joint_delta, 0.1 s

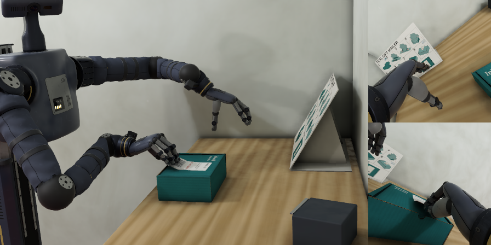R joints 38 19 -84 118 -48 -97 86, 490 -8 95, 77 -1 -63, 63 -14 77, 0, tips 16 39 124, 21 49 125, 4 51 124, -13 49 122, -27 48 109. L joints 83 56 -86 108 45 -64 64, 612 242 145, 18 0 -98, -98 -2 -18, 96, tips 15 12 123, 21 -104 125, 4 -106 125, -13 -107 122, -28 -104 102. Torso joints 665. Base. Camera 943 -1356 510, -29 93 -21, 96 28 -6

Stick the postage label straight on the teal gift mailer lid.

R515510547534623517437500t500499500i500501500m500501500r500501500l500501500 L500500500499500500500500t500500500i500498500m500500500r500500500l500500500 B500500500
